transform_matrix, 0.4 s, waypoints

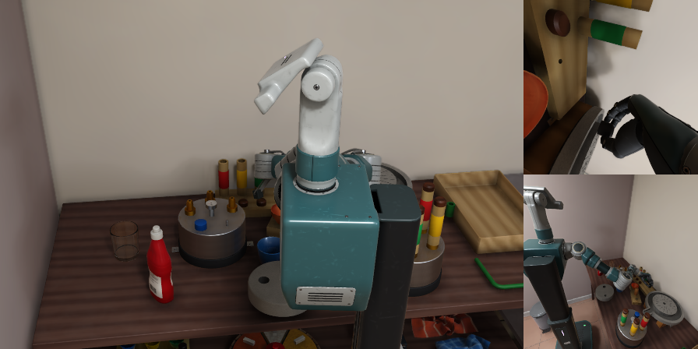R 2 -761 974, -87 -20 -44, 23 -97 -2, 21, tips 15 28 124, 24 64 125, 6 64 125, -10 42 56, -22 42 51. Base. Camera 127 1001 2010, 1 -86 -51, -100 -2 1
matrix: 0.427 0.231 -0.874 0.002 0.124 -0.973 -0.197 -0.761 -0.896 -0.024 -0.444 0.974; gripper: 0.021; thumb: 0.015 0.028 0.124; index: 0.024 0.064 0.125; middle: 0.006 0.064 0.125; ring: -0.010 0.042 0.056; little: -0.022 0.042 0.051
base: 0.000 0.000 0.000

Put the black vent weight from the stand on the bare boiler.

matrix: 0.336 0.631 -0.699 0.094 0.295 -0.775 -0.558 -0.669 -0.894 -0.019 -0.447 1.004; gripper: 0.006; thumb: 0.017 0.042 0.120; index: 0.023 0.057 0.123; middle: 0.006 0.056 0.123; ring: -0.011 0.041 0.057
base: 0.000 0.000 0.001
